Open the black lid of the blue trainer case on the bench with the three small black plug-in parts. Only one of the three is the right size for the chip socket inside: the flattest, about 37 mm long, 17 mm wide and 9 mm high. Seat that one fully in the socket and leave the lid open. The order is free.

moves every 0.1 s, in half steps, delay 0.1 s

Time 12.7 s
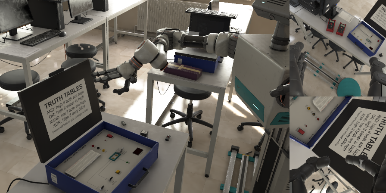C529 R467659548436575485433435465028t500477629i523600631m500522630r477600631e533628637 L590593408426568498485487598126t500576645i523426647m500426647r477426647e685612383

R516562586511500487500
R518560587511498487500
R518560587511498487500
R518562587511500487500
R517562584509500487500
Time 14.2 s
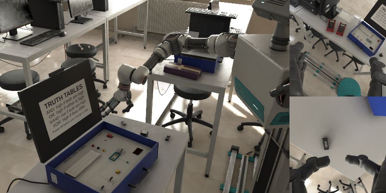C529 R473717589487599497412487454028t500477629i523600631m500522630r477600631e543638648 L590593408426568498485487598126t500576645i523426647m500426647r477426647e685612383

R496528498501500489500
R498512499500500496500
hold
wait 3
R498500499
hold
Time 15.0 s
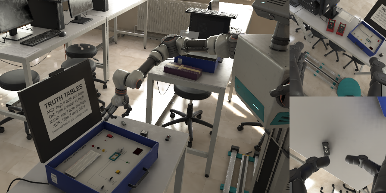C529 R472722589494600498412494454028t500477629i523600631m500522630r477600631e539640643 L590593408426568498485487598126t500576645i523426647m500426647r477426647e685612383

hold
hold
R505508504
R509518509
R515526514498502499500
R518530518
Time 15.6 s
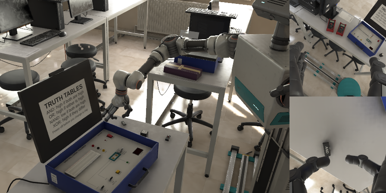C529 R473725590494600498412493454028t500477629i523600631m500522630r477600631e540641644 L590593408426568498485487598126t500576645i523426647m500426647r477426647e685612383

R516532517
R514532513
R509530509501500498500
R503524504
R500516500
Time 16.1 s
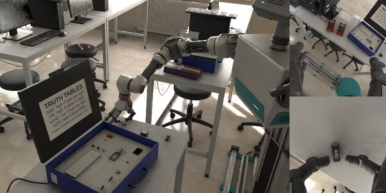C529 R477733594495600497411494454028t500477629i523600631m500522630r477600631e542644645 L590593409426568498485487598126t500576645i523426647m500426647r477426647e685612383

R500512500
hold
hold
hold
R499498497500506500500t500502501i500502498m500497500r500502498
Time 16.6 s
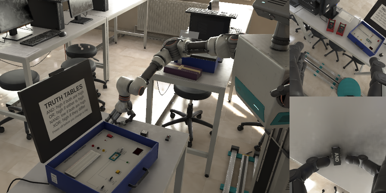C529 R477734594495600498411494454027t500477628i523600631m500522630r477600631e542645645 L590593408426568498485487598126t500576645i523426647m500426647r477426647e685612383

R499492497499512502500t500504501m500495500
R501492498499510502500
Rt500504500m500495500
Rt500503500m500495500
Rt500503500m500495500
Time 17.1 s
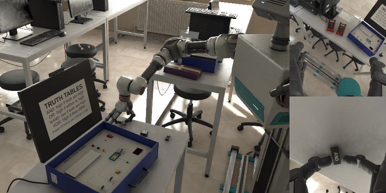C529 R477733593494600498409494460018t500481629i523600632m500516630r477600632e543645645 L590593408426568498485487598126t500576645i523426647m500426647r477426647e685612383

Rt500503500m500495500
Rt500504500m500495500
Rt500500499m500498499
Rt500502498i500501499m500495497r500501499
Ri500499500r500499500
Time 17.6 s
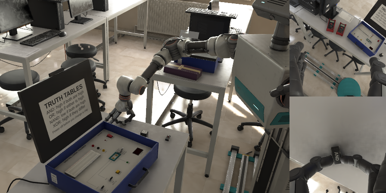C529 R477733593494600498409494460012t500483629i523599632m500512630r477599632e543645645 L590593408426568498485487598126t500576645i523426647m500426647r477426647e685612383

Rt500504498i500499501m500494497r500499501
Ri500499500r500499500
Ri500500499r500500499
Rt500505498i500503498m500493497r500503498
Ri500507494r500507494
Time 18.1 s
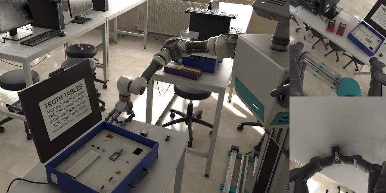C529 R477733593494600498409494460011t500483629i523597634m500512630r477597634e543645645 L590593408426568498485487598126t500576645i523426647m500426647r477426647e685612383

Ri500506495r500506495
Ri500504496r500504496
hold
hold
hold
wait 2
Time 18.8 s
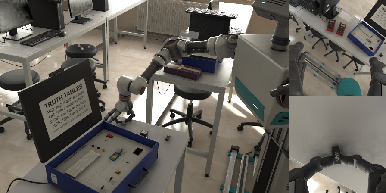C529 R477733593494600498409494460011t500483629i523603628m500512630r477603628e543645645 L590593408426568498485487598126t500576645i523426647m500426647r477426647e685612383

hold
R498494499
R498482499
R500466500
R503450499e499474511
R512434493e503466517
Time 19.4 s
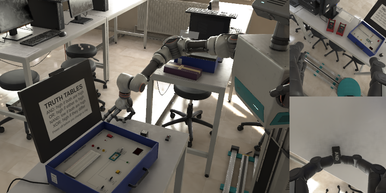C529 R477726593494600498409494460011t500483629i523603628m500512631r477603628e543641647 L590593408426568498485487598126t500576645i523426647m500426647r477426647e685612383

R526426484e509466522
R538424476e508468520
R544424470
R541430462501504498500
R534440454499510497500
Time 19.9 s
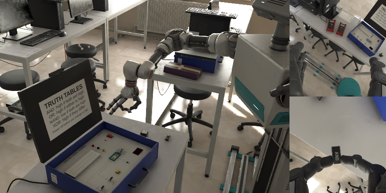C529 R486708588493600498409493460011t500483629i523603628m500512631r477603628e545634652 L590593409426568498485487598126t500576645i523426647m500426647r477426647e685612383

R519454443499514497500
R504468433501520498500
R491482422501528498500
R481492415501532498500
R477498411500532500500e450504424
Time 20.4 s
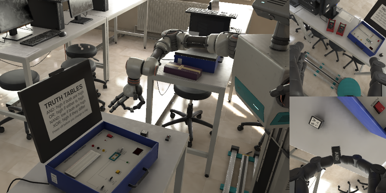C529 R488698570494600499402494479011t500483629i523603628m500512631r477603628e539632645 L590593409426568498485487598126t500576645i523426647m500426647r477426647e685612383

R475500410500534500500e455506423
R476500408498536499500e457508415
R476500408499534502500e463508415
R475500410499534502500e466506410
R473500409499534502500
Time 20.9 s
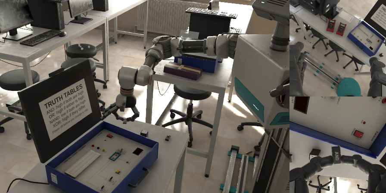C529 R480698543495600501401495515011t500483629i523603628m500512631r477603628e525635617 L590593408427568498485487598126t500576645i523426647m500426647r477426647e685612383

R473500409499534502500
R475500410499534502500
R476502413499534502500
R477508415500532500500
R482526431502524501500
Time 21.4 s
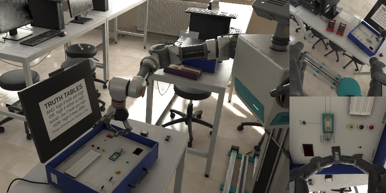C529 R474699518496600503411495546011t500483629i523603628m500512631r477603628e521637590 L590593408427568498485487598126t500576645i523426647m500426647r477426647e685612383

R487544449501516503500
R493554468e509522460
R497552483e507516477
R499538493e507518490
R500524496e506516496
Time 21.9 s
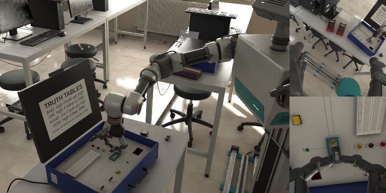C529 R472710510496600504415494552011t500483629i523603628m500512631r477603628e522641579 L590593408426568498485487598126t500576645i523426647m500426647r477426647e685612383

R501514498e503506499
hold
R500500500
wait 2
R504502502
R508506502500502500500
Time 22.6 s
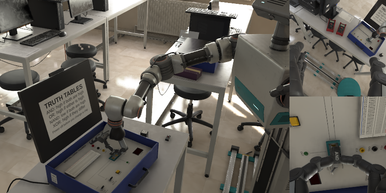C529 R472713509495600503415494552011t500483629i523603628m500512631r477603628e523643578 L590593408426568498485487598126t500576645i523426647m500426647r477426647e685612383

R508506502
R504506500
R503510499
R501512498
R500508500
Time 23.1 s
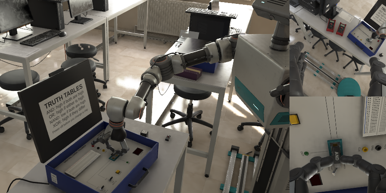C529 R474715510495600503415494552011t500483629i523603628m500512631r477603628e523644578 L590593408426568498485487598126t500576645i523426647m500426647r477426647e685612383

hold
hold
hold
hold
R500504500
R500508500
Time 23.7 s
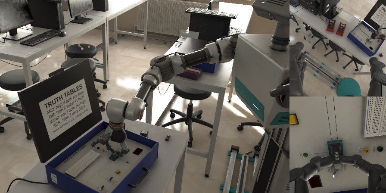C529 R474716510495600503415494552011t500483629i523603628m500512631r477603628e523644578 L590593408426568498485487598126t500576645i523426647m500426647r477426647e685612383

R500510500
R500508500
R500508500
R500508500
R500508500
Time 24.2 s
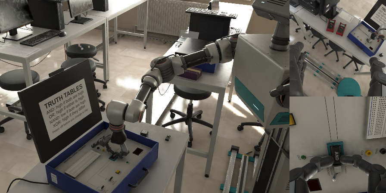C529 R473718510495600503415494552011t500484629i523603628m500512631r477603628e524646578 L590593408426568498485487598126t500576645i523426647m500426647r477426647e685612383

hold
R500508500
hold
R498500499
R500500500
R500502500
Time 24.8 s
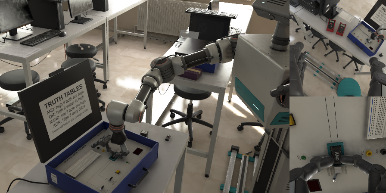C529 R473718509495600503415494552011t500484629i523603628m500512631r477603628e524646578 L590593408426568498485487598126t500576645i523426647m500426647r477426647e685612383

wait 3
Rm500493497
Rt500502499m500497498
Rt500499500m500501500
hold
Rt500498500m500502500
Rt500497500m500503500
Rt500495500m500505500
Rt500493501m500506500
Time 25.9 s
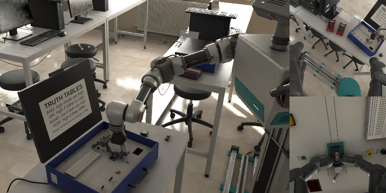C529 R474718509495600503415494552015t500482628i523603628m500514631r477603628e524646578 L590593408426568498485487598126t500576645i523426647m500426647r477426647e685612383

Rt500493501i500500501r500500501
hold
hold
hold
Rt500501501
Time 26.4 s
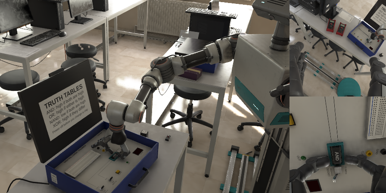C529 R474718509495600503415494552026t500476629i523603628m500520631r477603628e524646578 L590593408426568498485487598126t500576645i523426647m500426647r477426647e685612383

Rt500503500
hold
Rt500501500m500502500
R500494500t500494500m500507500
R500488500t500486501m500513501
R500472500t500484506m500517508
R500456500t500483514m500519516
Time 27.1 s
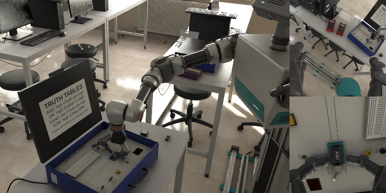C529 R474717509495600503415494552035t500473629i523603629m500525631r477603629e524645578 L590593408426568498485487598126t500576645i523426647m500426647r477426647e685612383

R502436501499500502500t500486514
R505422503498500504500
R512424508495500506500e489464541
R523436511492500512500
R531450519489500517500t500501500
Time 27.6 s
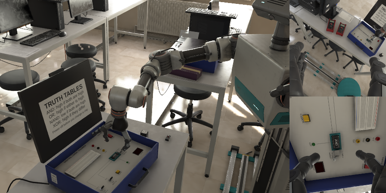C529 R475698510490600500415491553075t500452646i523603629m500544647r477603629e521637588 L590593408426568498485487598126t500576645i523426647m500426647r477426647e685612383

R538462523487500522500
R541468525485500526500
R543470526485500526500
R546472525485500526500
R544472524484500528500
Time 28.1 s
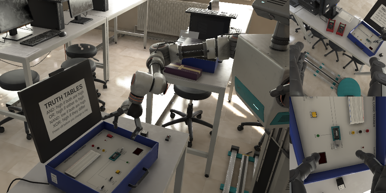C529 R486687517467594488419479555073t500454645i523603629m500544647r477603629e523638609 L590593409426568498485487598126t500576645i523426647m500426647r477426647e685612383

R544472524484500528500
R543474526485500526500e520510559
R540476524486500524500
R535478519488498521500
R527484513490500515500
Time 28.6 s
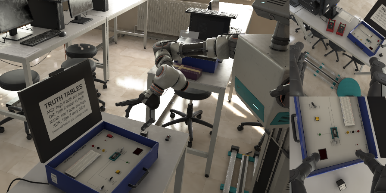C529 R496680522447581476425468558073t500454645i523603629m500544647r477603629e528641621 L590593409426568498485487598126t500576645i523426647m500426647r477426647e685612383

R516490508493500510500
R509496504497500505500
hold
hold
R498500499500500500500
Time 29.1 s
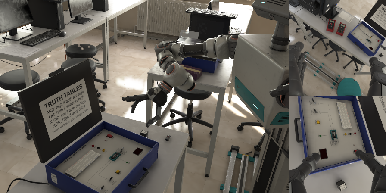C529 R500677525440575472428465560073t500454645i523603629m500544647r477603629e530643626 L590593408426568498485487598126t500576645i523426647m500426647r477426647e685612383

hold
hold
hold
hold
hold
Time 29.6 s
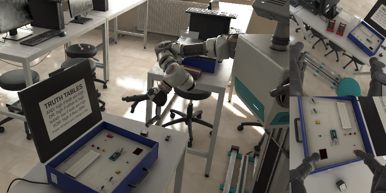C529 R500677525440575472428465560073t500454645i523603629m500544647r477603629e530643626 L590593408426568498485487598126t500576645i523426647m500426647r477426647e685612383

hold
hold
hold
hold
hold
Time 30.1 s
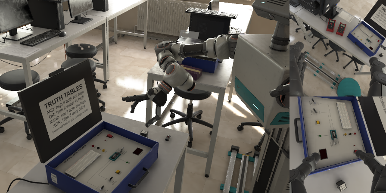C529 R500677525440575472428465560073t500454645i523603629m500544647r477603629e530643626 L590593408426568498485487598126t500576645i523426647m500426647r477426647e685612383

done
